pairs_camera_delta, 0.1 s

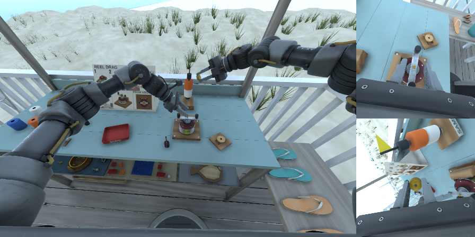R 117 -220 623, -75 17 64, 47 82 33, 26. L 39 -37 611, 71 53 47, -7 71 -70, 39. Base. Camera 576, 0 -70 -72

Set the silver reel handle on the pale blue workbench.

R: position x=+0 y=+0 z=+0 rotation rx=+0.0 ry=+0.0 rz=+0.0 grip=-12 | L: position x=+3 y=+5 z=+5 grip=-4 | base forward=+0 left=+0 turn_left=+0.0
